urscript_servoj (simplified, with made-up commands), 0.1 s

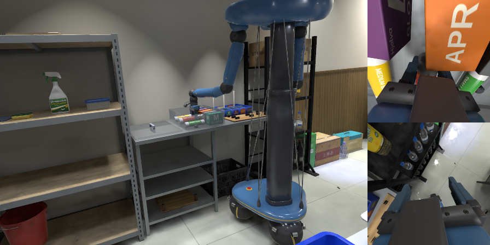R joints 30 1 128 0 -103 0, 433 -419 1055, 37 -21 -91, -50 -87 0, 94. L joints 48 10 79 0 -89 -120, 359 524 834, 0 0 -100, -95 -30 0, 49. Torso joints 788. Base. Camera -1512 728 1234, 97 -5 -22, -7 -99 -7
right: servoj([0.5235, 0.0102, 2.2266, 0.0008, -1.7999, -0.0022])
right: rq_move(0)
left: servoj([0.8338, 0.1754, 1.3718, -0.0012, -1.5497, -2.0947])
left: rq_move(122)
set_torso([0.788])
set_base([0.000, 0.000, 0.0000])

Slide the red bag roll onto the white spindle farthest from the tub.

right: servoj([0.5253, 0.0100, 2.2266, 0.0020, -1.7996, -0.0034])
left: servoj([0.8337, 0.1670, 1.4583, -0.0008, -1.6272, -2.0945])
left: rq_move(131)
set_base([0.000, 0.000, 0.0002])
